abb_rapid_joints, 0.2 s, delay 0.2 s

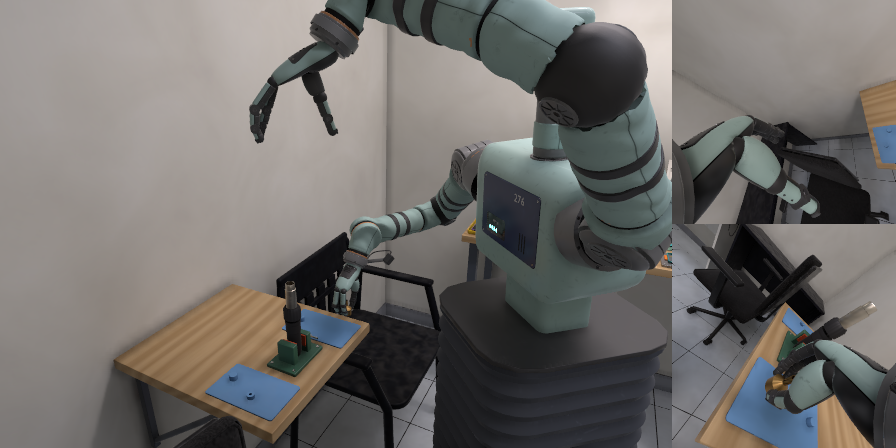R joints -10 51 -8 123 -144 67 148, 330 -294 75, 0 0 -100, 78 62 0, 18, tips 13 24 104, 20 54 105, 5 56 105. L joints 134 56 -85 84 134 -106 90, 478 101 613, 0 0 -100, -100 0 0, 81, tips 13 10 103, 18 -89 104, 3 -90 105. Torso joints 327. Base. Camera 546 729 722, -17 -91 -36, -98 20 -3
T_ROB_R: MoveAbsJ [-10.3,51.0,-7.7,123.0,-143.6,67.3,147.5], vmax, fine, tool0;
T_ROB_R: g_MoveTo 18.1;
T_ROB_R: Set_thumb [13.2,24.2,104.2];
T_ROB_R: Set_index [20.4,53.9,105.2];
T_ROB_R: Set_middle [5.4,55.9,104.8];
T_ROB_L: MoveAbsJ [134.1,56.4,-85.4,84.1,134.2,-105.6,90.1], vmax, fine, tool0;
T_ROB_L: g_MoveTo 80.6;
T_ROB_L: Set_thumb [12.7,10.3,103.3];
T_ROB_L: Set_index [17.8,-89.0,104.3];
T_ROB_L: Set_middle [3.4,-89.5,105.2];
Set_torso [326.7];
Set_base [0.0,0.0,0.0];

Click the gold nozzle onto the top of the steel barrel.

T_ROB_R: MoveAbsJ [-0.4,57.8,-2.4,130.7,-141.4,81.8,155.3], vmax, fine, tool0;
T_ROB_R: g_MoveTo 3.4;
T_ROB_R: Set_thumb [14.2,40.1,99.2];
T_ROB_R: Set_index [18.9,46.5,103.0];
T_ROB_R: Set_middle [5.2,48.3,102.7];
Set_base [0.1,0.0,0.0];
